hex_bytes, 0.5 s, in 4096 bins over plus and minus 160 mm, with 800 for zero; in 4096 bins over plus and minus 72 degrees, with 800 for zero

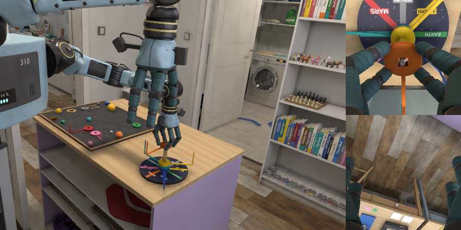R -20 182 517, 0 100 0, 30 0 95, 112, tips 19 -66 131, 19 66 131, -19 66 131, -19 -66 131. L 18 493 991, 0 100 1, 73 0 -69, 28, tips 19 22 131, 19 -23 131, -19 -22 131, -19 22 131. Base. Camera 1400, 3 35 94, 100 -9 0

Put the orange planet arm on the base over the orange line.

8008008008008008000008008008008008008008008008008008008007F77FEA8B7F77FA800E16800800800800800800800800800800800800800800800
